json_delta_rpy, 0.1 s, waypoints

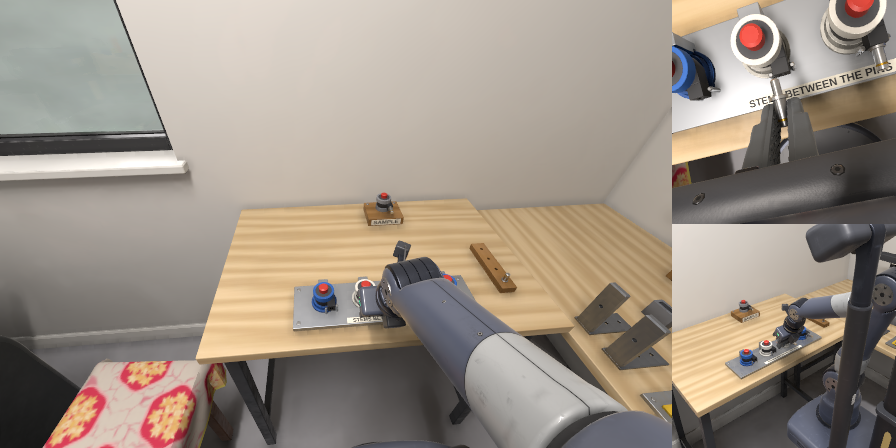R 361 24 90, 47 1 -88, 1 -100 -1, 10. Base. Camera 26 146 584, 78 -7 -62, -9 -100 0

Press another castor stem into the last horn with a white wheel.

{"arm": {"position": {"x": 1.4, "y": -0.2, "z": -17.4}, "rotation": {"roll": -0.1, "pitch": 0.3, "yaw": 0.3}, "grip": 0.00}, "base": {"forward": -0.4, "left": -0.1, "turn_left": 0.0}}
